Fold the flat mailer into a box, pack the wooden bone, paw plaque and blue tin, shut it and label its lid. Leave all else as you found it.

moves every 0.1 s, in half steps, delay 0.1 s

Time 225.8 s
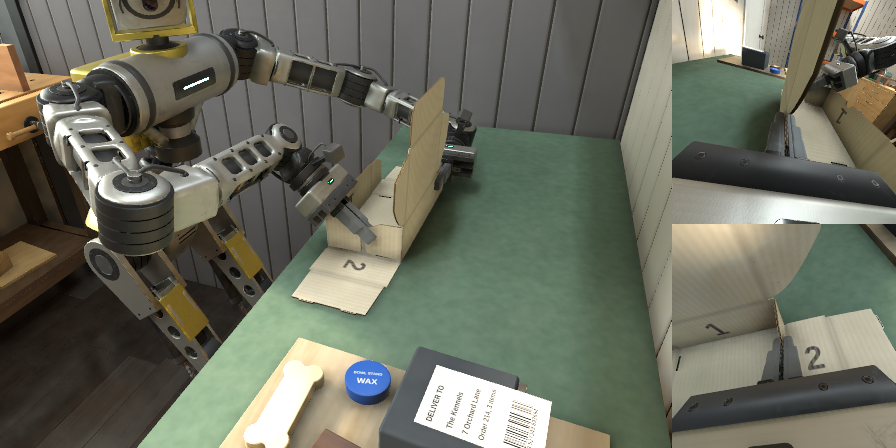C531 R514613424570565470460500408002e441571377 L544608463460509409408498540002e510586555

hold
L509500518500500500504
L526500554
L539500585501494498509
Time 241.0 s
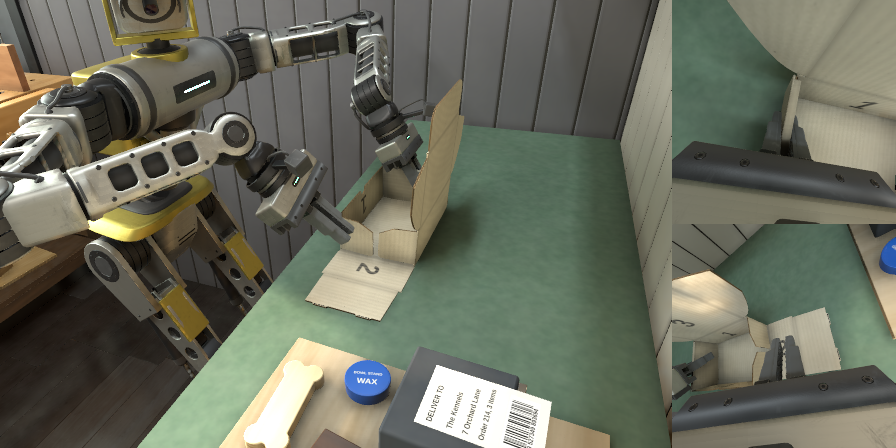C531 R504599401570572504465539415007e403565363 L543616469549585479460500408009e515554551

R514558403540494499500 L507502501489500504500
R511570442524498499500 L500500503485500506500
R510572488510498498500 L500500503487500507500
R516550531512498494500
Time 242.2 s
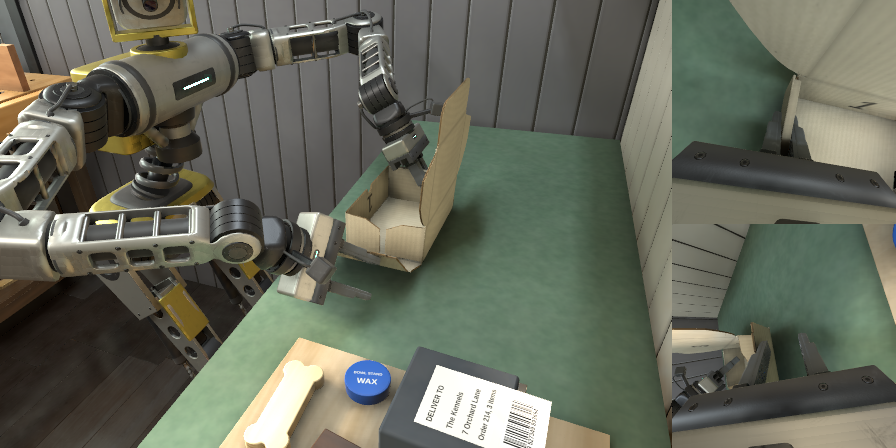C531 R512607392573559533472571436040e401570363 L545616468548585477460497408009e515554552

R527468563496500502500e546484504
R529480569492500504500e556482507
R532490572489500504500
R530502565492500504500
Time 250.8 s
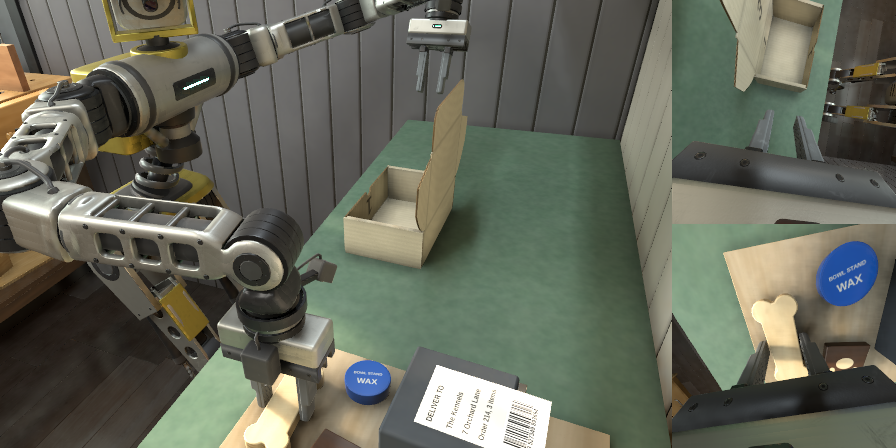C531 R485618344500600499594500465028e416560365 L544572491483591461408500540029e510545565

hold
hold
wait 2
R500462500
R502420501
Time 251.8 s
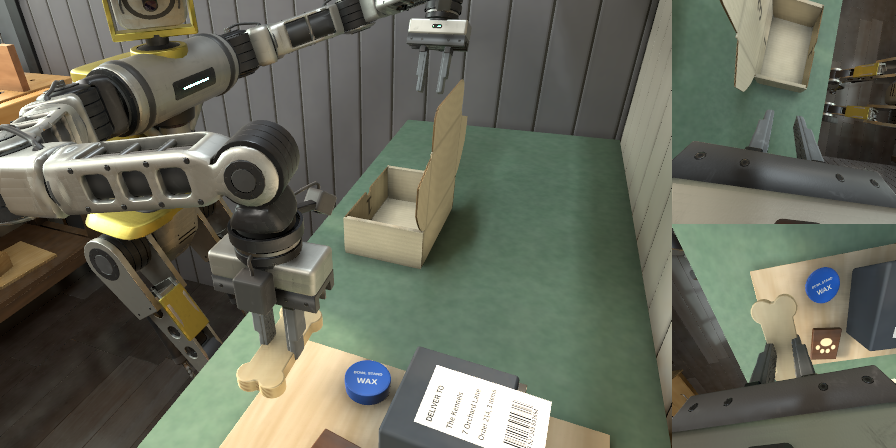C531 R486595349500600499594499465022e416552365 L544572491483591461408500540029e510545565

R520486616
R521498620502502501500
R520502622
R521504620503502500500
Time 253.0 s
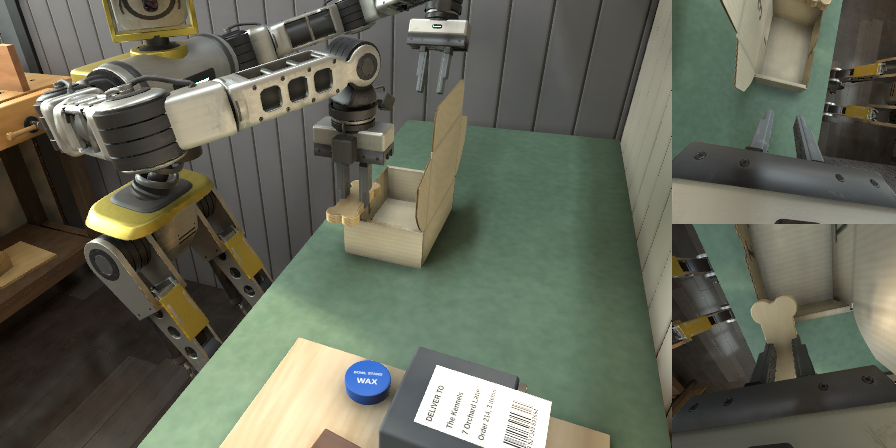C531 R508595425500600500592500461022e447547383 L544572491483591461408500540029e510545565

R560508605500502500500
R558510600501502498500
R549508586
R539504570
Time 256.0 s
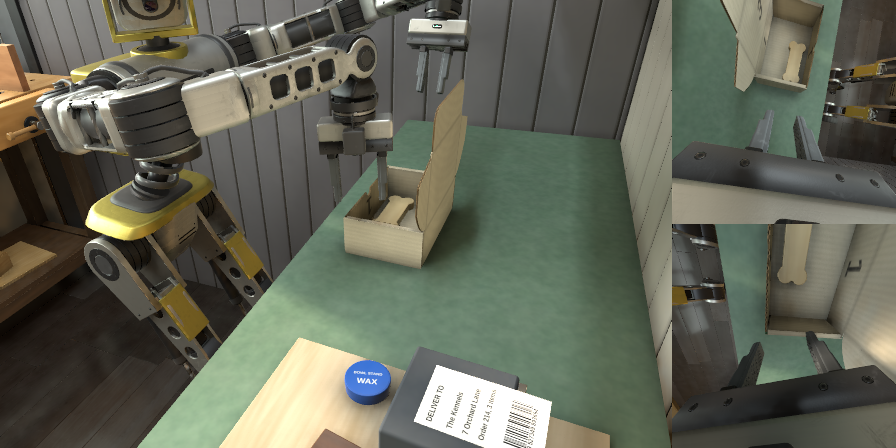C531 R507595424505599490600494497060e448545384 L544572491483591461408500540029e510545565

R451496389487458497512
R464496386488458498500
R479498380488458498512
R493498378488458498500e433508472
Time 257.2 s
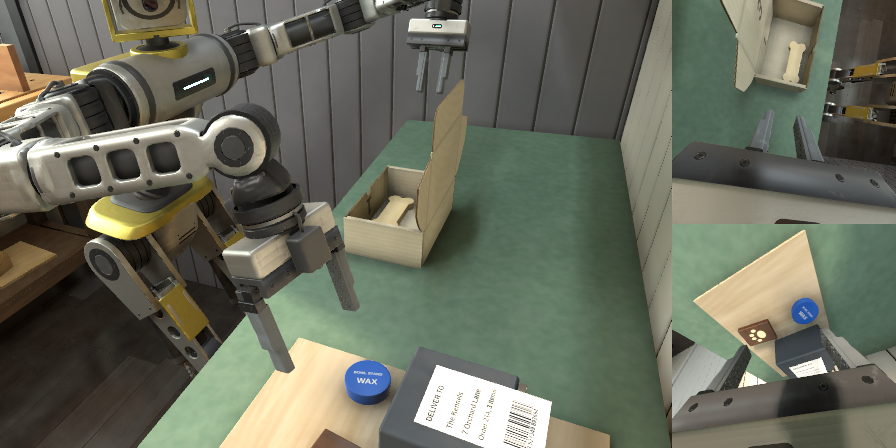C531 R497593343529594481559499581098e410552364 L544572491483591461408500540029e510545565

R507550415497496500500
R505564453
R503564487
R502540501
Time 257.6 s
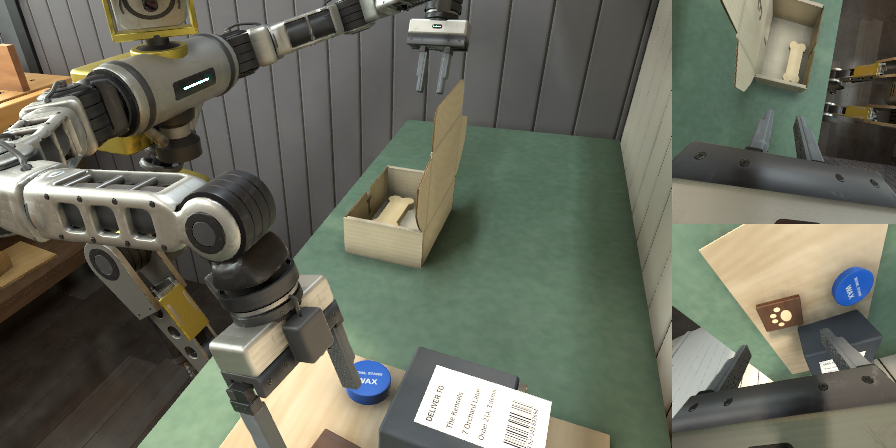C531 R497602325530593481553500585098e415556365 L544572491483591461408500540029e510545565

R502514501
hold
hold
R503526503
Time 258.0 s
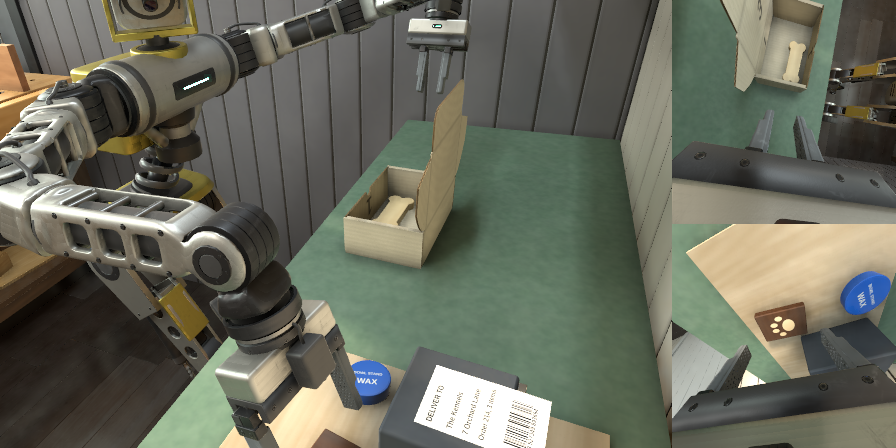C531 R497607325530593480553501585098e415558364 L544572491483591461408500540029e510545565

R504548501501498498500
R503550500
R503538500500500500460
R502520501500500500460
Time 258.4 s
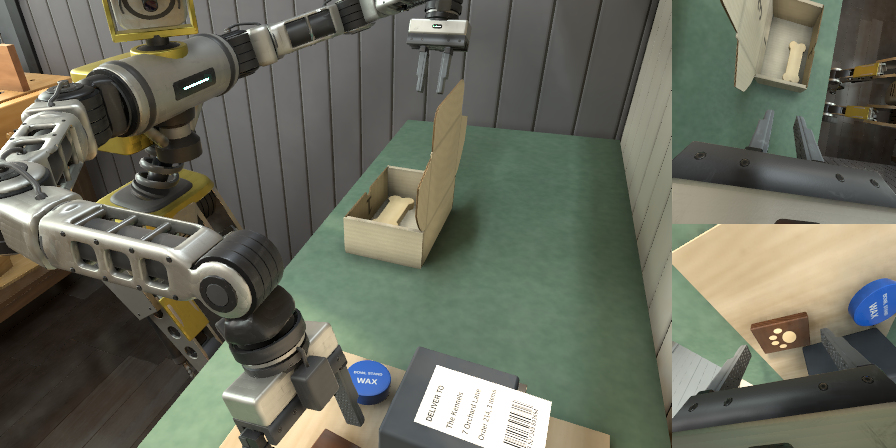C531 R498615325531593481553500585098e415561364 L544572491483591461408500540029e510545565

R500506500500500500460
R500502500500500500490
R500500500500500500490
R500500500500500500490
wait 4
R500460500
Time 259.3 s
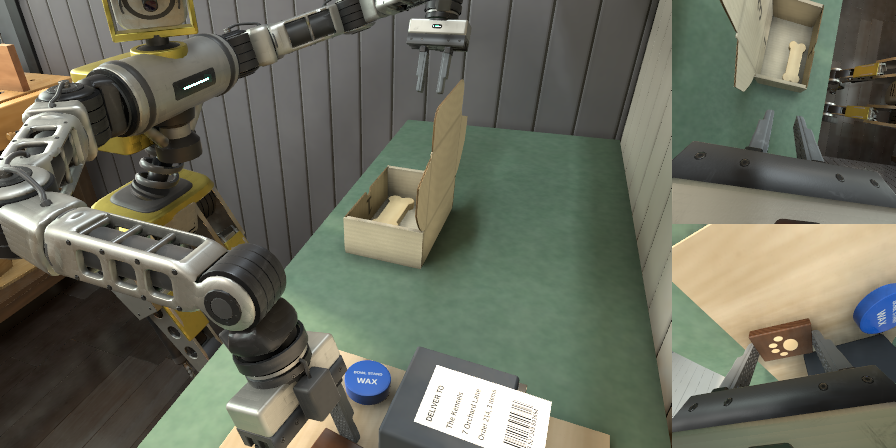C531 R498617325531593481553500585074e416562365 L544572491483591461408500540029e510545565

R499416502e497460500
R499390514e497450500
R499392533e494458501
R498426570500498500500
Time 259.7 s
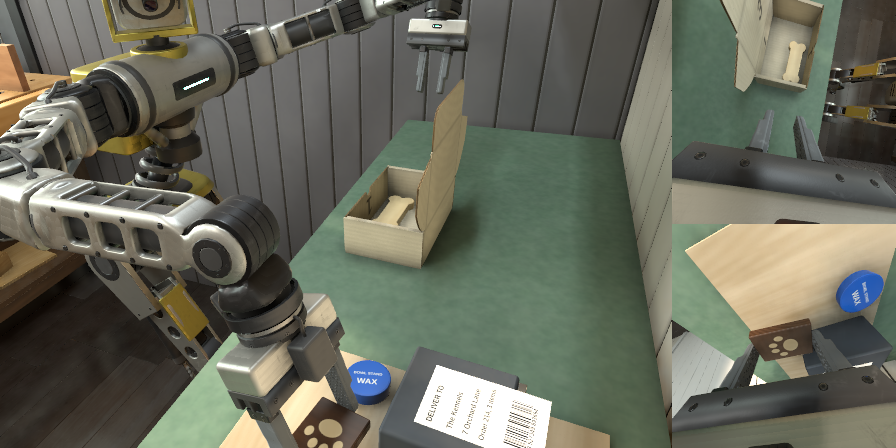C531 R498602326531593481553500585074e415555365 L544572491483591461408500540029e510545565

R496464604500496500500
R493490623502496501500
R494502629502496501500
R496506630502496501500
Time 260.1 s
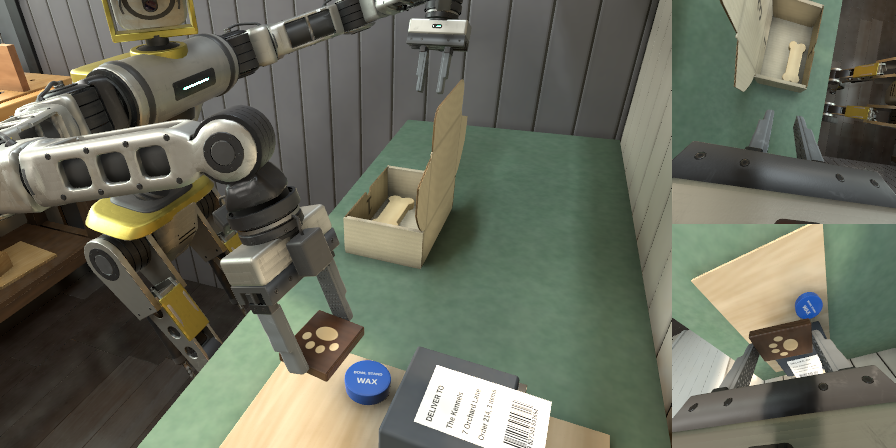C531 R497591347531593481551500586074e409552364 L544572491483591461408500540029e510545565

R496504630502496501500
R496504630501494498500
R497504631
R503506631502496501500e548482513
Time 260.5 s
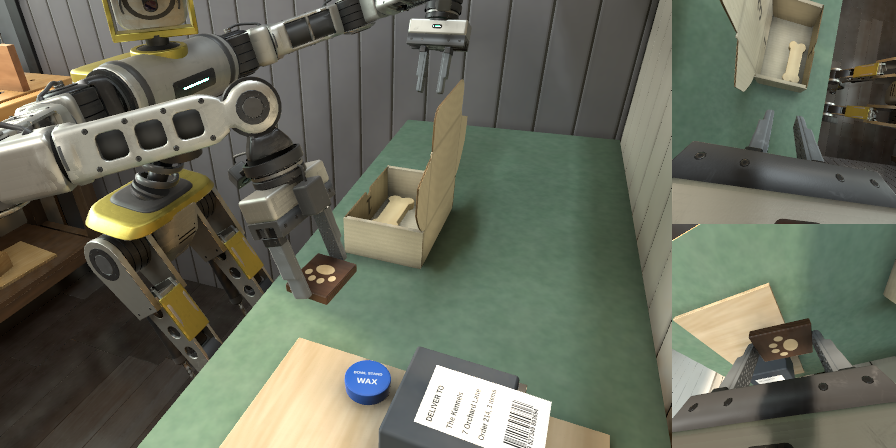C531 R496592375532593482548500588074e410551364 L544572491483591461408500540029e510545565

R511506627502494501500e563478520
R526506624502494501500
R541506618502496501500
R558508613500496500500
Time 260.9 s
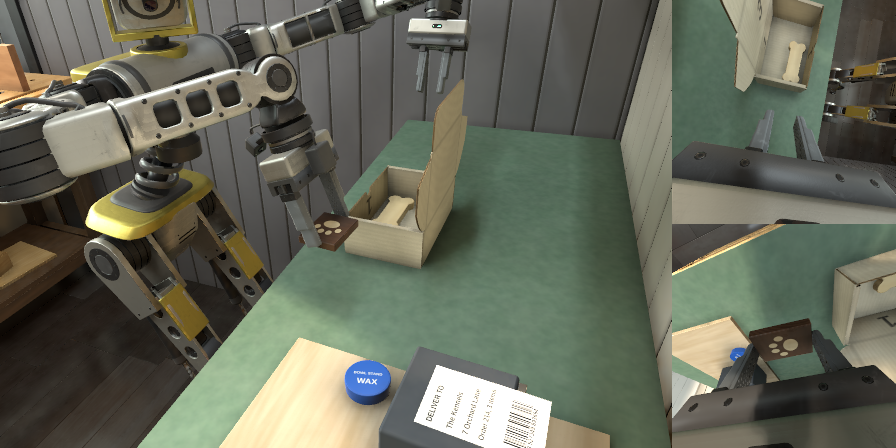C531 R498593403532593483545500589074e424547368 L544572491483591461408500540029e510545565

R567508611501496498500
R570508608501494498500
R570506605
R570508605501496498500e578496588
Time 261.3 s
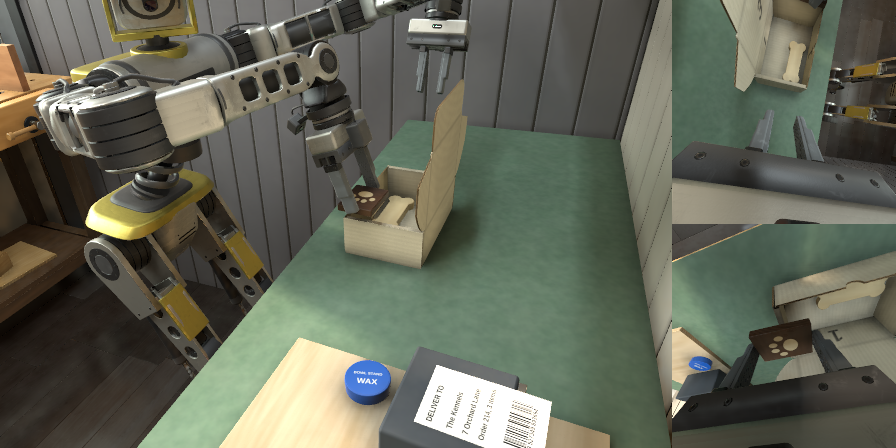C531 R512595428532593485542500591074e446546383 L544572491483591461408500540029e510545565

R569508602
R561506587
R547504569
R527502537
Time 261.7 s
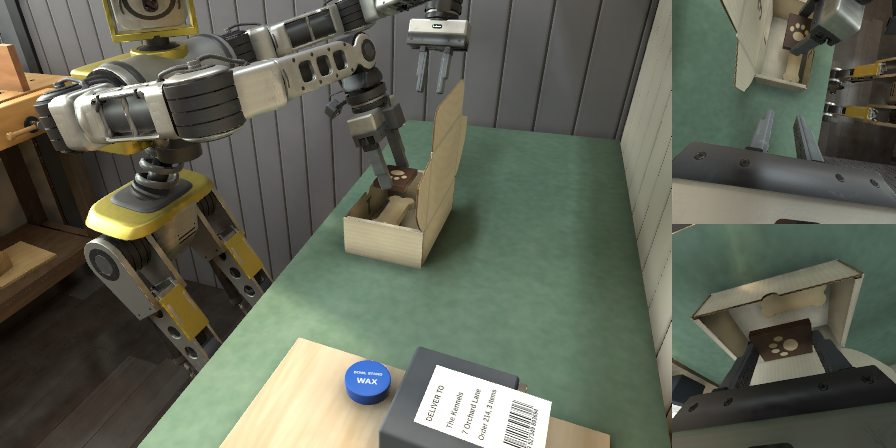C531 R526597451532593485541500591074e462546403 L544572491483591461408500540029e510545565

R510500510
hold
hold
R530528485500498500500
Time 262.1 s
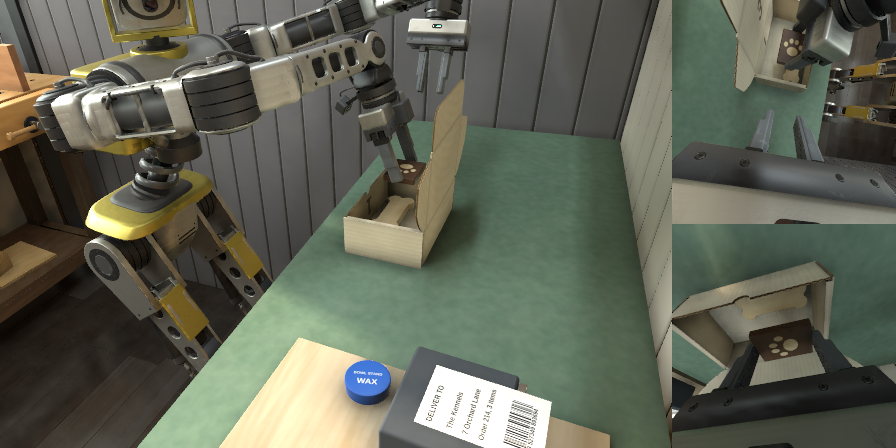C531 R530597456533593486541500591074e465546409 L544572491483591461408500540029e510545565

R554560474
R546582478
R527584489
R512570494
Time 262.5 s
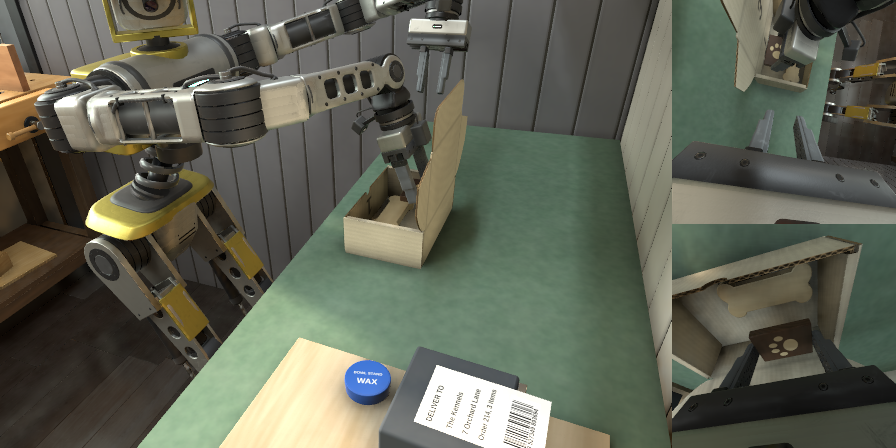C531 R538608452533593486540500592074e467553411 L544572491483591461408500540029e510545565

R503550500500500500510
R500526500
hold
hold
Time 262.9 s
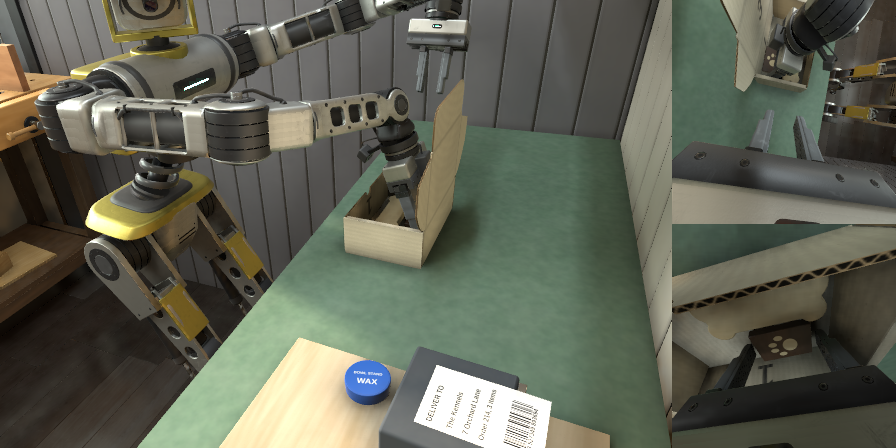C531 R539620451533593486540500592084e467559412 L544572491483591461408500540029e510545565

hold
hold
R492454504
R479410506
R456396510
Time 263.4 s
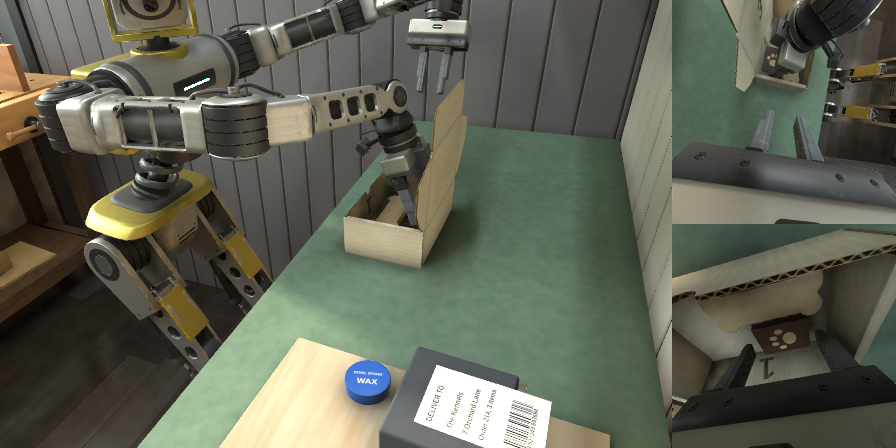C531 R538613452533593486540500592084e467557411 L544572491483591461408500540029e510545565

R433408507500500503500
R425438465
R426470420502500504497
R428490395502500507500
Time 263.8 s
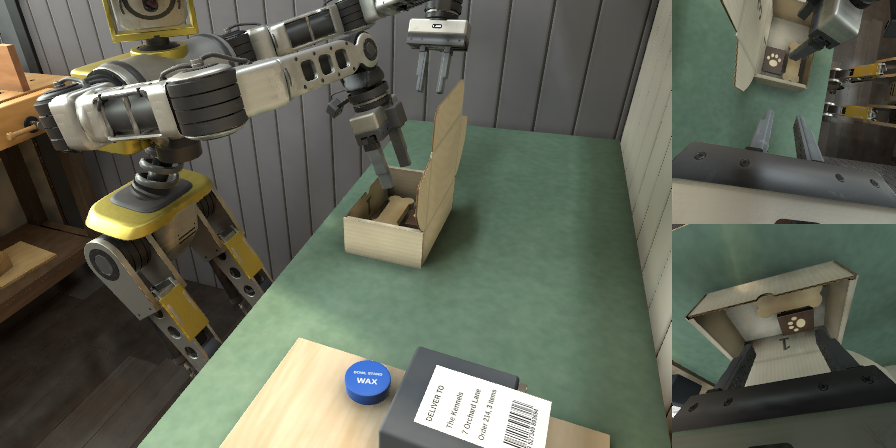C531 R524596447532594486540500592084e461546402 L544572491483591461408500540029e510545565

R430496390502500507500
R431498388502500507500
R432498386502500507500
R435498386502500507500
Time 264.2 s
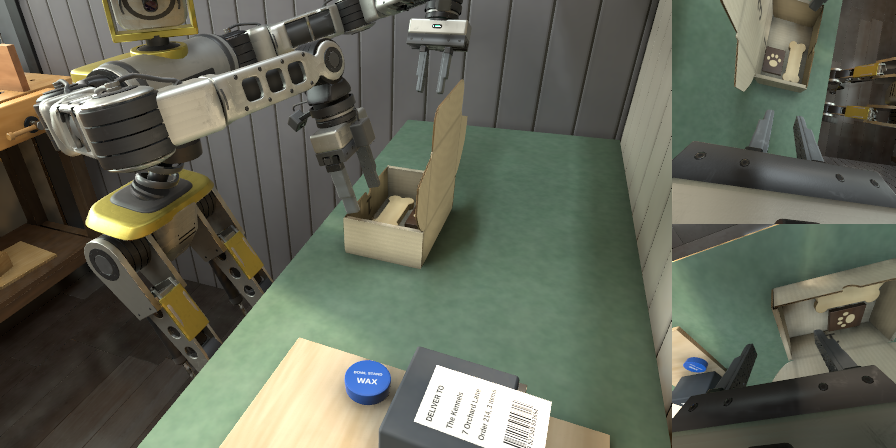C531 R509594423529595488539500592081e444546381 L544572491483591461408500540029e510545565

R445498384502500507496
R464498379502502507500
R486498373502502507500
R509498374502500507500e469506488
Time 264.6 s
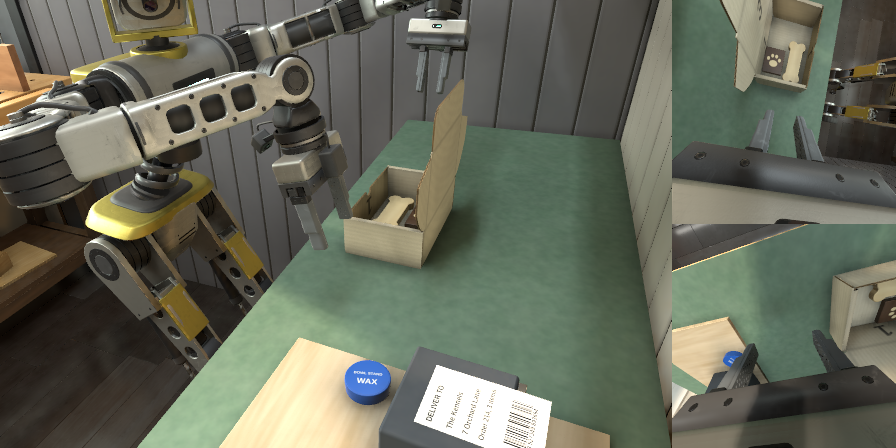C531 R499594397524596490540499592077e424549368 L544572491483591461408500540029e510545565

R526498375502500507500e496496499
R532496377501500506500e512498504
R534500381
R533522393499500502500
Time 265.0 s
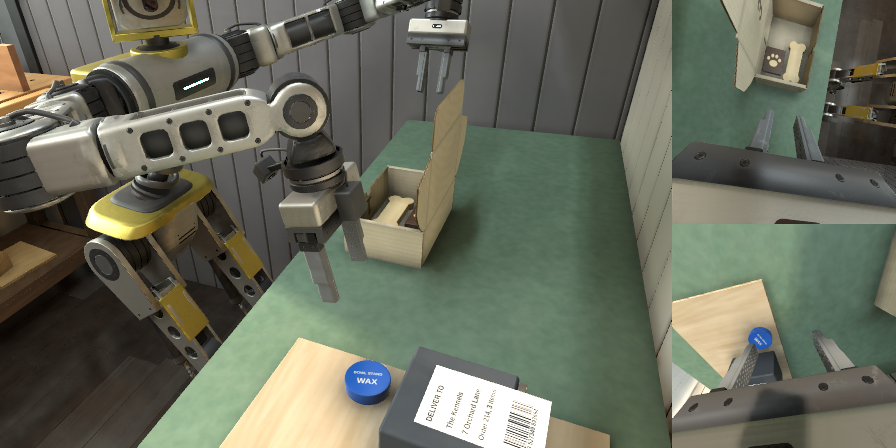C531 R504593369520598492540499592077e421550367 L544572491483591461408500540029e510545565

R527546409
R517566447
R508568481
R504542498
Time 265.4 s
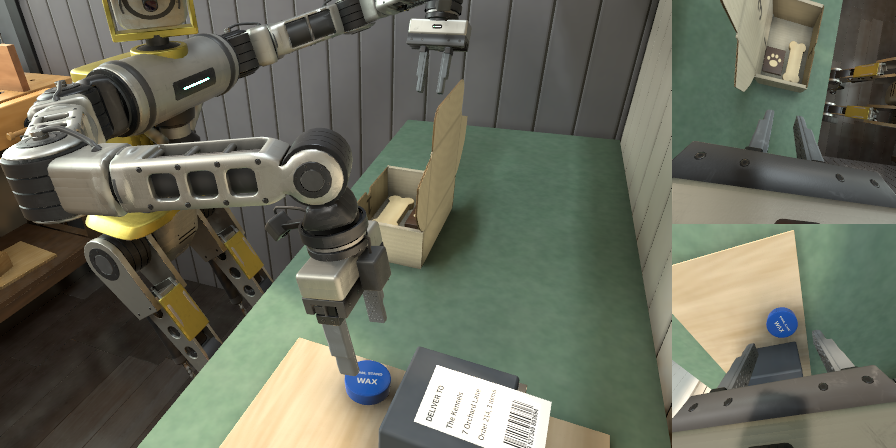C531 R508604353519598492540500592077e427554369 L544572491483591461408500540029e510545565

R502514501
hold
hold
R503524500
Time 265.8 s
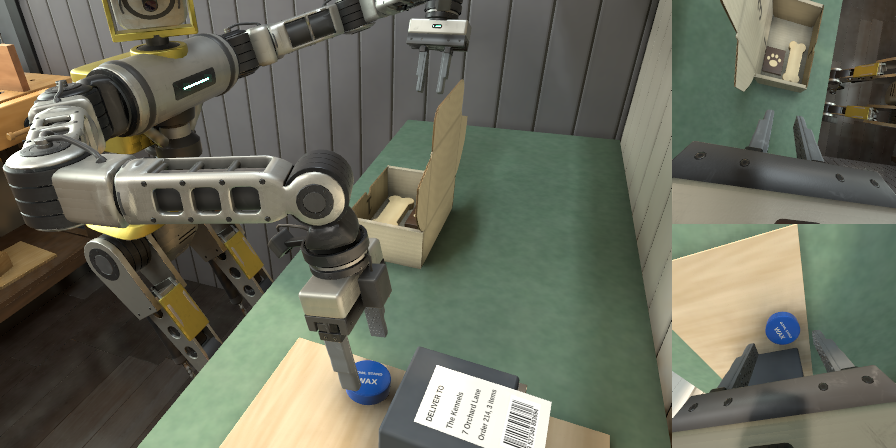C531 R509607353519598492540500592077e427556369 L544572491483591461408500540029e510545565

R504548498
R503550500
R500538500500500500460
R499520502500500500460
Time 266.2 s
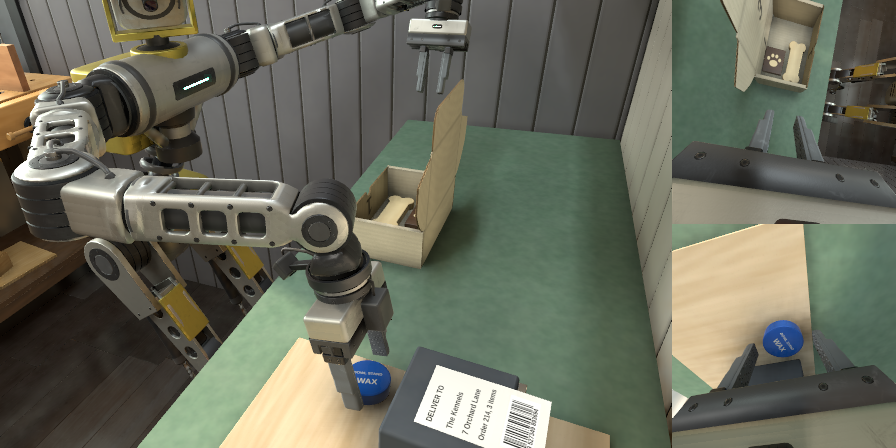C531 R509616352519598492540500592074e427560369 L544572491483591461408500540029e510545565

R500506500500500500460
R500504500500500500490
R500504500500500500490
R500504500502500501490
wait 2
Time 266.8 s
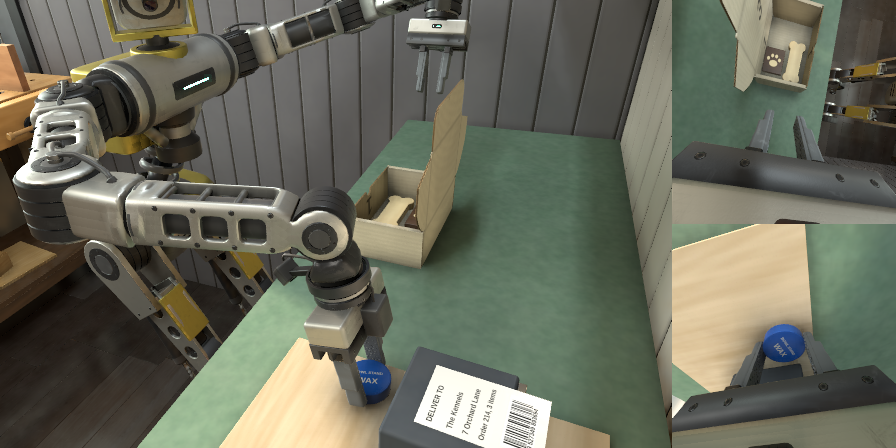C531 R509617353519598492540500592053e427560369 L544572491483591461408500540029e510545565

R500504500500500500500
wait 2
R500466500
R500424500
R498394509
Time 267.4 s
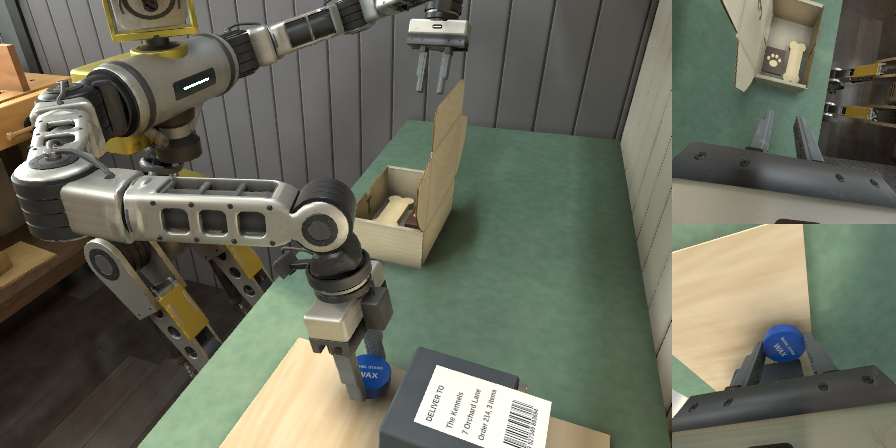C531 R509612352519598492540500592053e427559369 L544572491483591461408500540029e510545565

R493392525
R484422561
R473460597e471478492
R468486613e475484493
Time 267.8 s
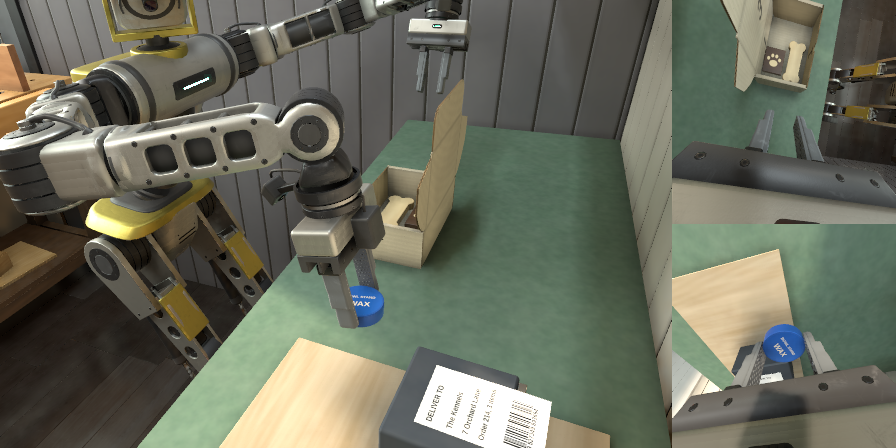C531 R506593362519598491540500592053e425551368 L544572491483591461408500540029e510545565

R467500617
R469506621
R475506621
R495506621
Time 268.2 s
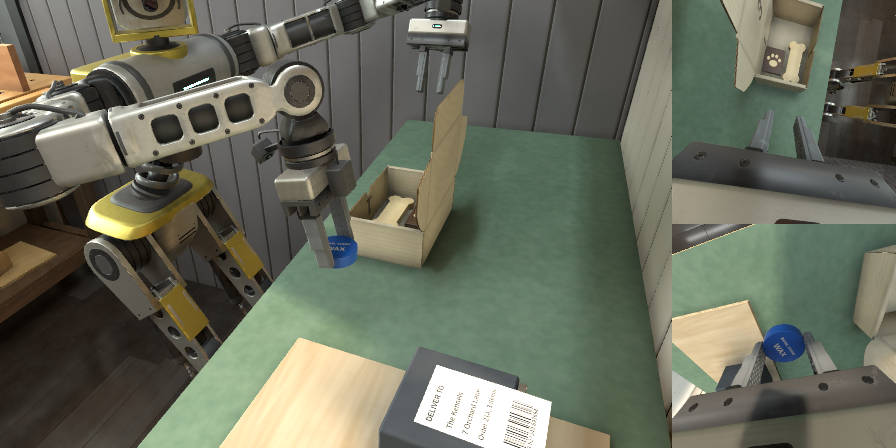C531 R499592388519598491540501592053e422549367 L544572491483591461408500540029e510545565

R519508620
R543512612e580486544
R562512604
R572510599
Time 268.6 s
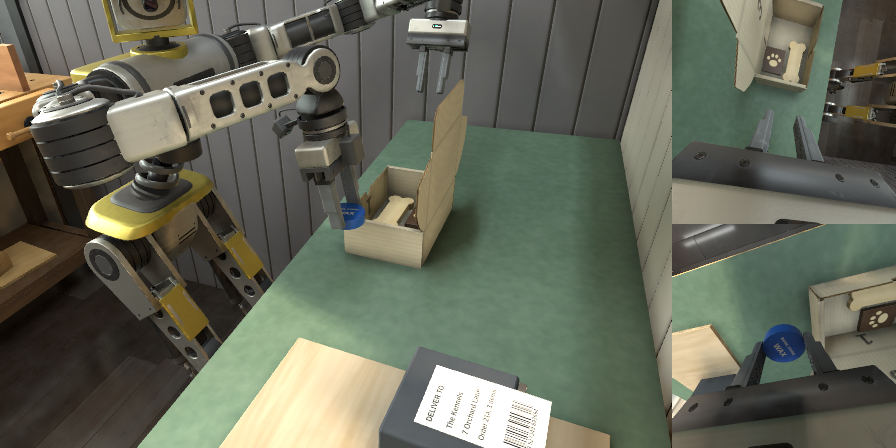C531 R505594414519598491540501592053e435547374 L544572491483591461408500540029e510545565

R571512593
R561510580
R548508564
R528504535
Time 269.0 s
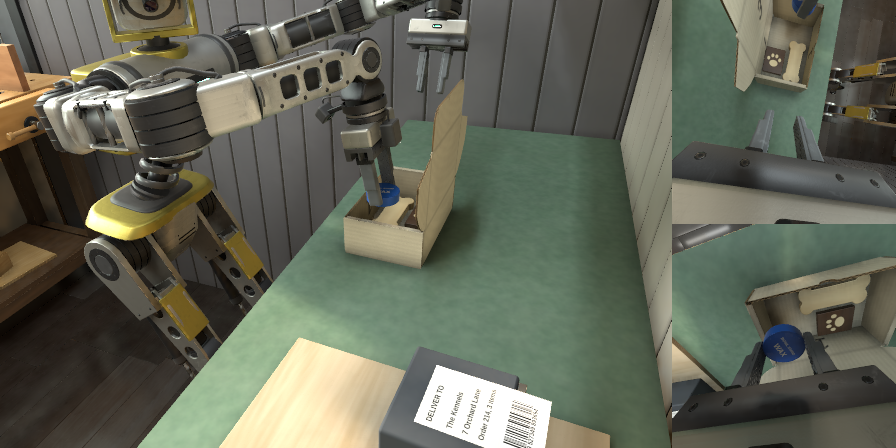C531 R519597433519598491540500592053e453546390 L544572491483591461408500540029e510545565

hold
hold
hold
R528530487
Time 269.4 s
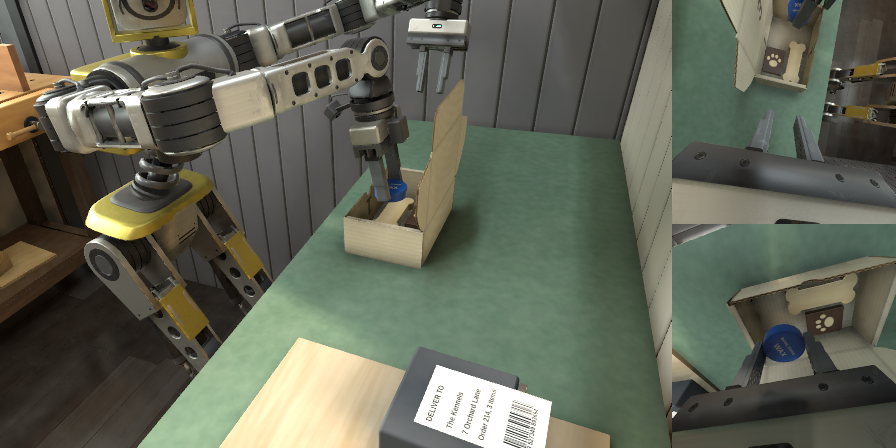C531 R522597436519598492540500592053e456547394 L544572491483591461408500540029e510545565

R553562476
R545582480
R524586489
R509572495
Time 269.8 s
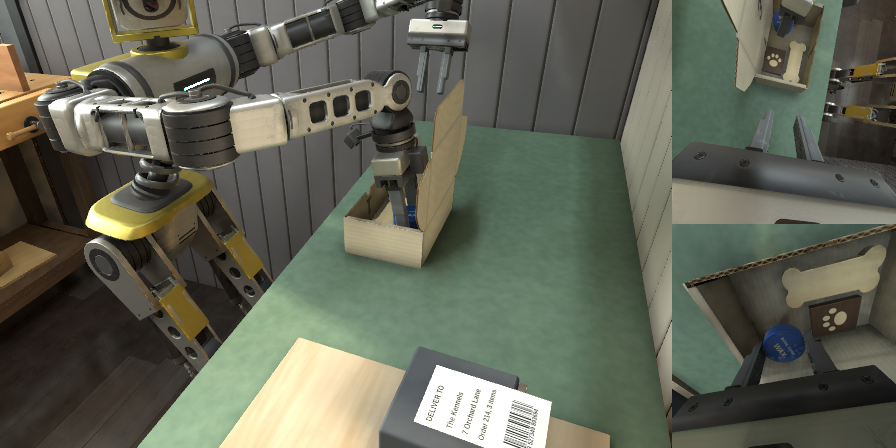C531 R530611432519598492540500592053e459553397 L544572491483591461408500540029e510545565

R503550500500500500511
R502524501
R500506500
hold
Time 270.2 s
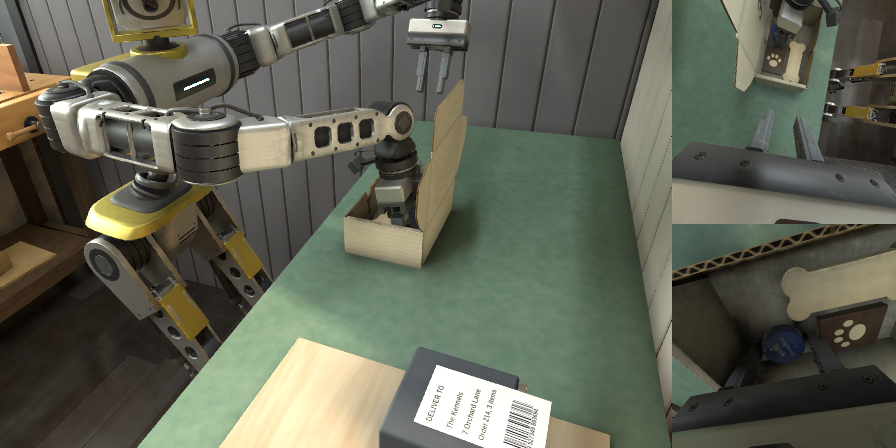C531 R531620432519598492540500592064e460559398 L544572491483591461408500540029e510545565

hold
R500500500
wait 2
R493458502
R484414507501502498500
R466400514507514501500
R449410513515532507492 L505502497499500502504
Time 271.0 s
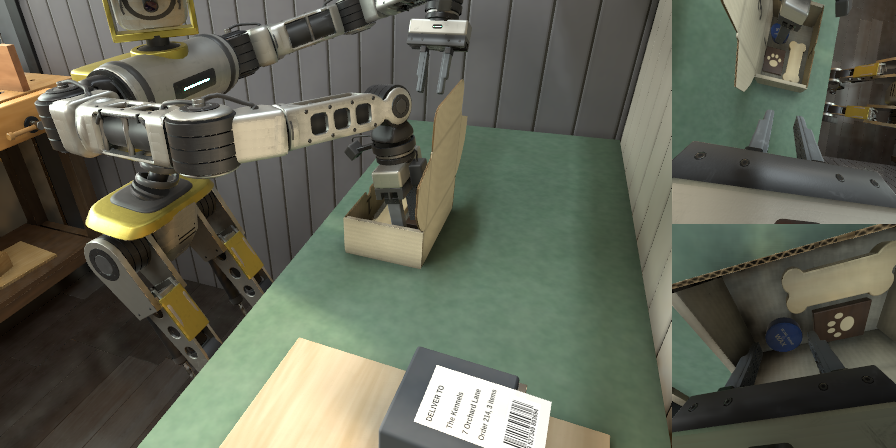C531 R529611433519598492541500591064e459554396 L544572491483591461408500540029e510545565

R448418491524554512500 L536512475487498507500
R454426468530572514492 L566524450474498513507
R465434448534580515500 L574528447474500513500
R471438433536582516491e455486456 L563522453478500511500
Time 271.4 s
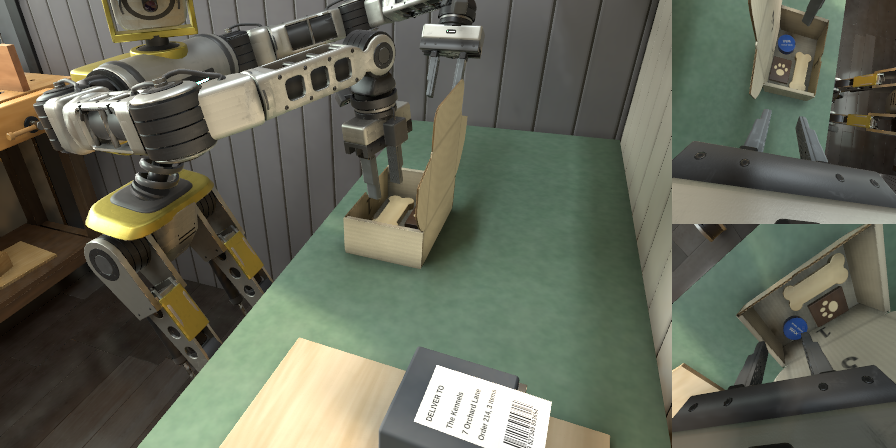C531 R518592431512599503572490568048e453547389 L552574485479585452408499539036e513548558

R478440426536582516500e453486460 L537512473488498506500
R489440427537580514497 L512506492
R521452432537580514500
R552466439534576515500
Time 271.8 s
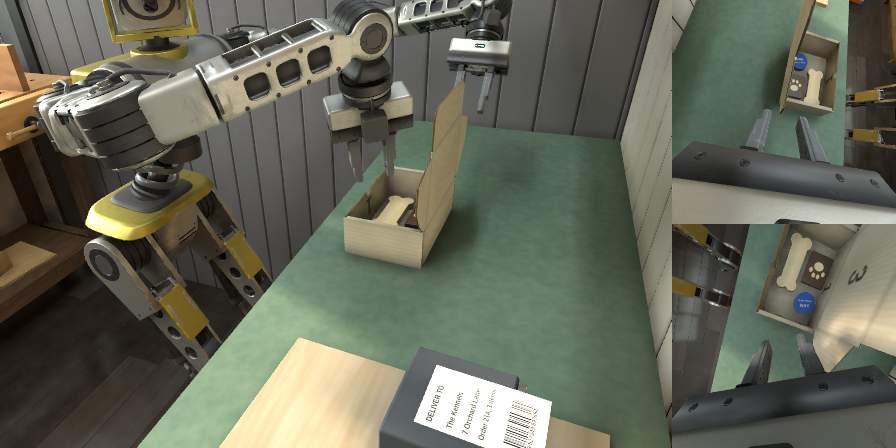C531 R514578415509596525599489509036e443545380 L561578479475579444408498539036e515551547

R566480450526560513500 L502500501500500500500
R561486462515540507500
R536494480506520502500
R512500494
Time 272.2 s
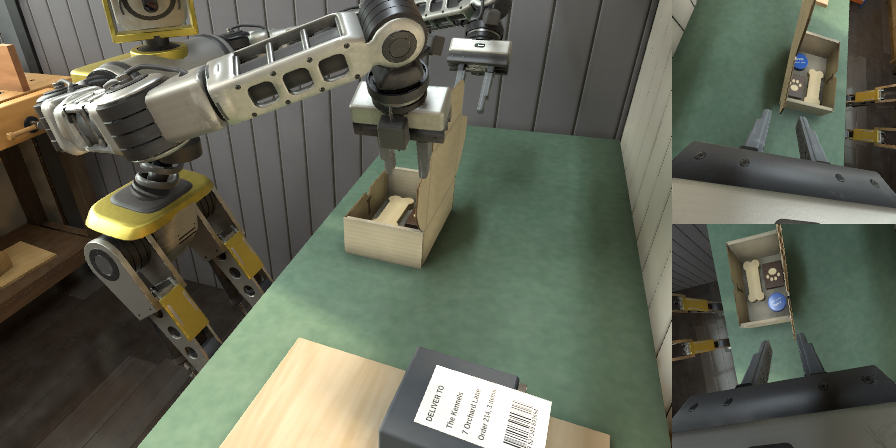C531 R526572404515591539593501462036e449544386 L561578479475579444408498539036e515551548

hold
hold
hold
hold
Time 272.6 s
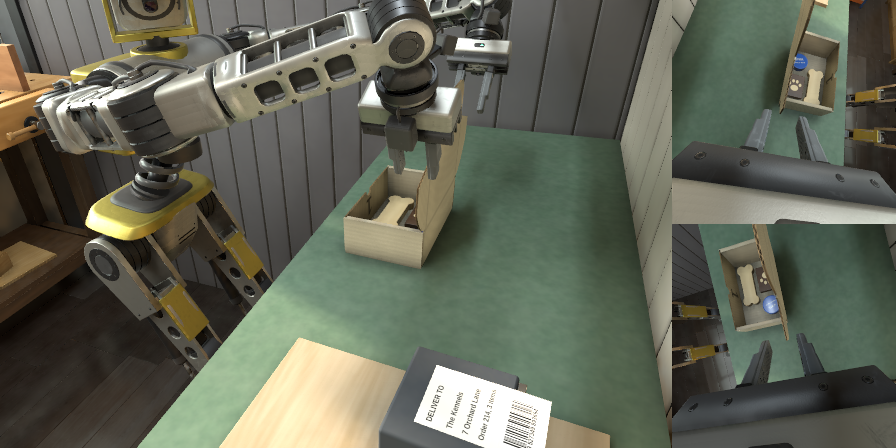C531 R528572403516591539592501460036e450544387 L561578479475579444408498539036e515551548

R503516505 L491528480
R506532512 L483554461498502499500e503522503
R509544518 L483556458e500520500
R508544519501500498486 L485542467498500499486
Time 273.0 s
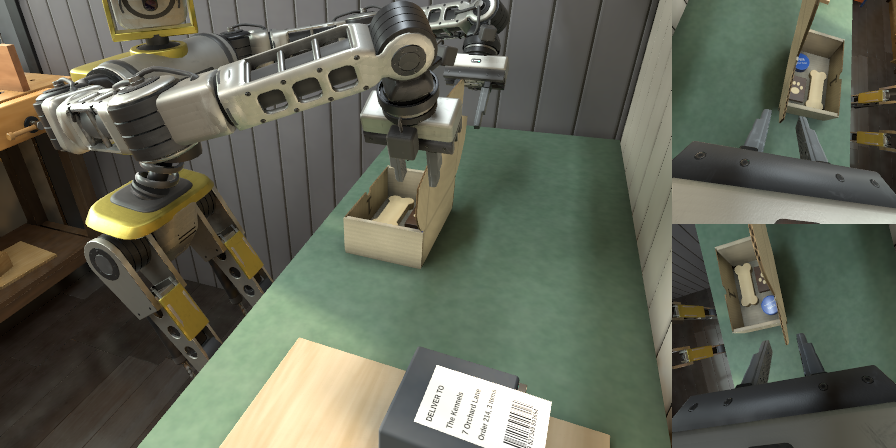C531 R529577405516591539592501460036e450545387 L558585474475579444408499540036e515553548

R506532515 L491528480
R504516508500500500464 L496514489500500500478
L498506496
hold
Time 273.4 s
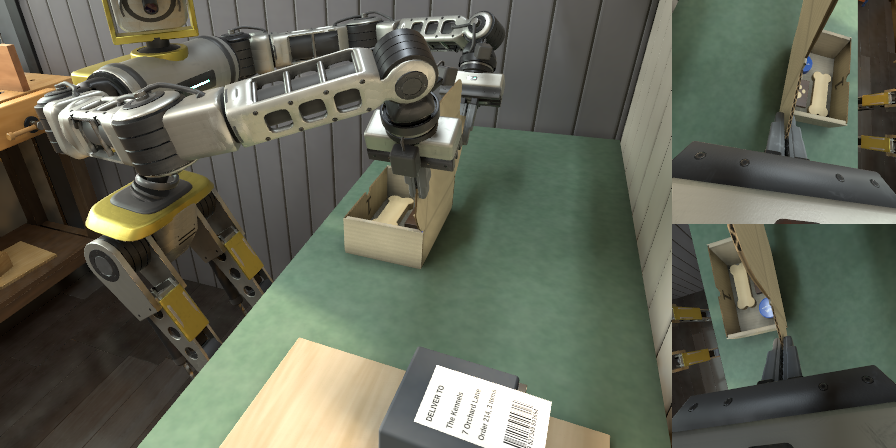C531 R530582407517590539592501460002e450549386 L557590470475579444408500540002e516556547

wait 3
R495504506500518500500 L494504501502480501500
R488504511500540500500e462496461 L487504503502460501500
R483504515499554502500e453490460 L483504502501446498500
R483504517499564502500e455486466 L482504501503436500500
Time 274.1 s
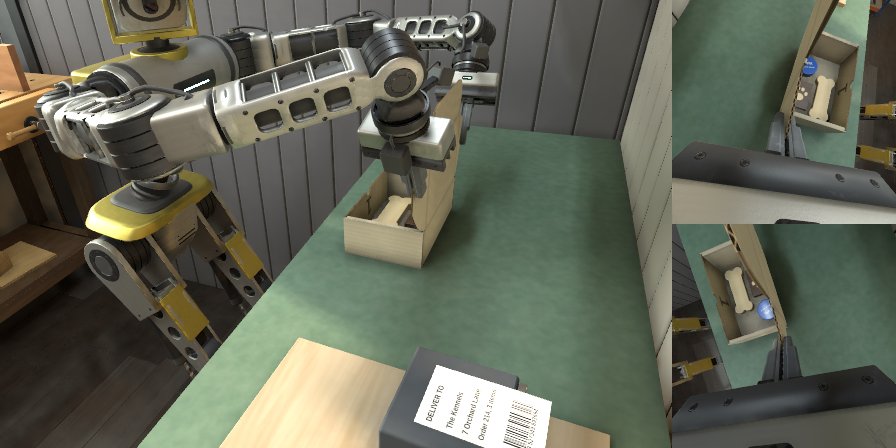C531 R528582408522590536585500447002e446549382 L555590470484579441403499526002e514555554

R482504522500568500500e463484476 L478504498503432500500
R486504524498568499500e474478487 L477504497501432498500
R488506524498566499500e485474496 L478506495501434498500e487476520
R490506525500564497500 L481506492501436498500
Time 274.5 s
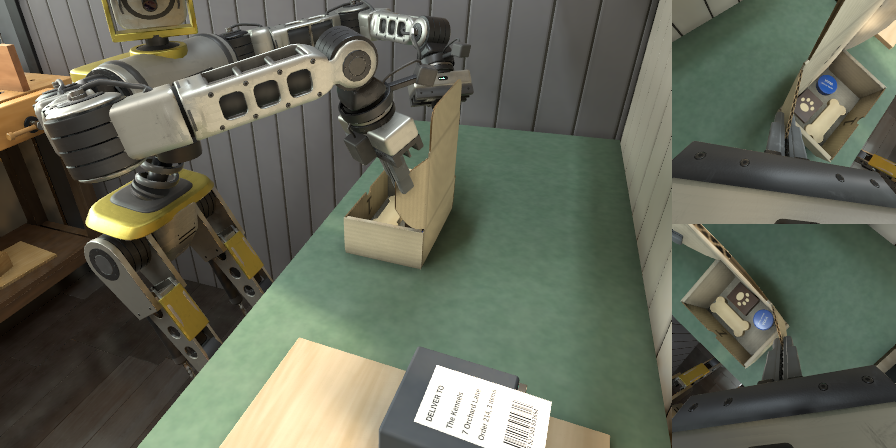C531 R524583412538590520548499413002e437545376 L551590470516578440403501475002e510550568

R491506527500564497500 L480506489498436499500
R494506526501564496500 L482508488498436499500
R496508527501564493500 L483508486497438497500
R499508527499564492500 L483508486494438495500
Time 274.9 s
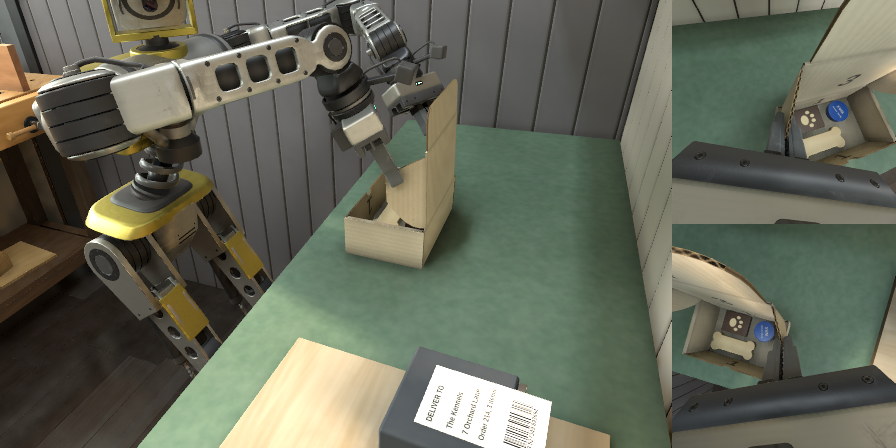C531 R522583418547588499501498400002e437540378 L547590468546576453427502432002e510546565

R497510526500558487500 L484510487491442492500
R494514523499550482500 L486512489489450488500
R488518518494534475500 L487516494485466480500e509502453
R484522513491516470500 L487520500484484475500e508516478
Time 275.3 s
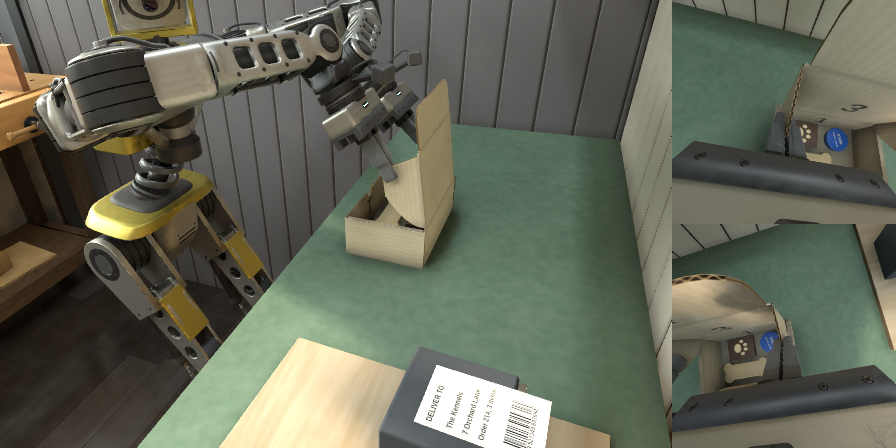C531 R521584423552582476458501409002e443535384 L543591466569567473463500407002e513544552

R482526509487504469500 L489520504485498470500e507526495
R482526506485498470500 L491522505488502470500
R483524505486494476500 L493518505490504474500
R487518503488494483500e503506500 L495516503494506482500e502514501
